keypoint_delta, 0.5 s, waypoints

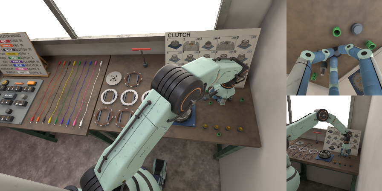R 262 787 373, 0 100 0, 5 0 100, 14, tips 0 -8 144, 16 8 145, -16 8 145. Base. Camera 810, -16 87 47, 98 18 0

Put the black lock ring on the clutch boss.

R339415456499499512501499484t500503499i491496496m509497497 B500500500
